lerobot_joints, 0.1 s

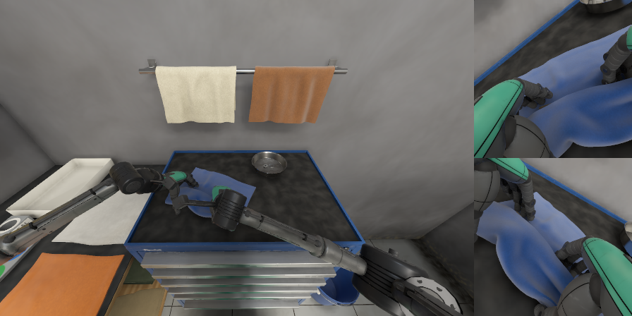R joints 38 18 -65 116 7 -88 74, 406 71 126, 7 22 -97, 100 1 7, 55, tips 16 15 124, 21 85 125, 4 85 125, -13 79 122, -27 82 109. L joints 26 59 -36 119 53 -57 32, 457 175 131, -2 -20 -98, -95 29 -4, 96, tips 15 12 123, 21 -106 124, 4 -106 126, -12 -106 122, -28 -105 102. Torso joints 359. Base. Head 0 36. Camera 100 0 578, 79 0 -61, 0 -100 0
{"right_j1.pos": 38.2, "right_j2.pos": 18.5, "right_j3.pos": -65.2, "right_j4.pos": 116.1, "right_j5.pos": 6.8, "right_j6.pos": -87.8, "right_j7.pos": 74.4, "right_grip.pos": 58, "right_thumb_x.pos": 15.5, "right_thumb_y.pos": 14.5, "right_thumb_z.pos": 124.3, "right_index_x.pos": 20.8, "right_index_y.pos": 85.0, "right_index_z.pos": 125.4, "right_middle_x.pos": 4.0, "right_middle_y.pos": 84.9, "right_middle_z.pos": 125.2, "right_ring_x.pos": -12.6, "right_ring_y.pos": 79.5, "right_ring_z.pos": 121.8, "right_little_x.pos": -27.2, "right_little_y.pos": 81.8, "right_little_z.pos": 108.9, "left_j1.pos": 26.4, "left_j2.pos": 59.1, "left_j3.pos": -36.4, "left_j4.pos": 118.7, "left_j5.pos": 52.7, "left_j6.pos": -57.0, "left_j7.pos": 31.8, "left_grip.pos": 100, "left_thumb_x.pos": 14.7, "left_thumb_y.pos": 12.1, "left_thumb_z.pos": 122.6, "left_index_x.pos": 21.4, "left_index_y.pos": -105.9, "left_index_z.pos": 124.1, "left_middle_x.pos": 3.6, "left_middle_y.pos": -106.1, "left_middle_z.pos": 125.6, "left_ring_x.pos": -12.4, "left_ring_y.pos": -106.5, "left_ring_z.pos": 121.7, "left_little_x.pos": -27.9, "left_little_y.pos": -104.9, "left_little_z.pos": 101.8, "t1.pos": 359.4, "forward.pos": 0.0, "left.pos": 0.0, "turn_left.pos": 0.0, "pan.pos": -0.1, "tilt.pos": 36.1}

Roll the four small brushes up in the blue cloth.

{"right_j1.pos": 38.2, "right_j2.pos": 18.5, "right_j3.pos": -65.2, "right_j4.pos": 116.1, "right_j5.pos": 6.8, "right_j6.pos": -87.8, "right_j7.pos": 74.4, "right_grip.pos": 57, "right_thumb_x.pos": 15.4, "right_thumb_y.pos": 14.9, "right_thumb_z.pos": 124.3, "right_index_x.pos": 20.9, "right_index_y.pos": 84.2, "right_index_z.pos": 125.4, "right_middle_x.pos": 4.0, "right_middle_y.pos": 84.8, "right_middle_z.pos": 125.2, "right_ring_x.pos": -12.6, "right_ring_y.pos": 79.4, "right_ring_z.pos": 121.8, "right_little_x.pos": -27.1, "right_little_y.pos": 81.6, "right_little_z.pos": 109.0, "left_j1.pos": 25.3, "left_j2.pos": 60.0, "left_j3.pos": -36.2, "left_j4.pos": 119.1, "left_j5.pos": 52.6, "left_j6.pos": -55.5, "left_j7.pos": 31.3, "left_grip.pos": 100, "left_thumb_x.pos": 14.7, "left_thumb_y.pos": 12.3, "left_thumb_z.pos": 122.6, "left_index_x.pos": 21.2, "left_index_y.pos": -105.3, "left_index_z.pos": 124.1, "left_middle_x.pos": 3.7, "left_middle_y.pos": -105.5, "left_middle_z.pos": 125.5, "left_ring_x.pos": -12.4, "left_ring_y.pos": -106.2, "left_ring_z.pos": 121.6, "left_little_x.pos": -27.8, "left_little_y.pos": -105.0, "left_little_z.pos": 101.9, "t1.pos": 359.4, "forward.pos": -0.1, "left.pos": 0.0, "turn_left.pos": 0.0, "pan.pos": -0.2, "tilt.pos": 36.0}
